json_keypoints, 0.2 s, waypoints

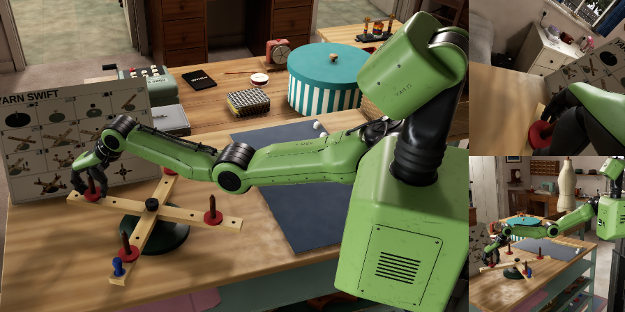R 769 -177 102, -1 -1 -100, 100 -3 -1, 42, tips 15 18 124, 24 74 125, 6 74 125, -10 43 56. Base. Camera 121 625 947, 25 -76 -60, -95 -32 1
{"arm": {"points": [769.8, -175.5, 222.1, 738.1, -175.9, 102.3, 799.7, -177.7, 101.8], "thumb": [14.6, 17.5, 124.4], "index": [24.2, 74.0, 125.2], "middle": [6.3, 74.2, 125.2], "ring": [-9.8, 43.3, 56.0]}, "base": [0.0, 0.0, 0.000]}

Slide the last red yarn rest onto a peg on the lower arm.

{"arm": {"points": [769.8, -175.3, 208.9, 745.7, -176.3, 89.1, 792.2, -177.7, 88.8], "thumb": [15.0, 26.1, 123.3], "index": [23.1, 70.4, 125.3], "middle": [6.2, 69.5, 124.1], "ring": [-9.8, 43.4, 55.9]}}
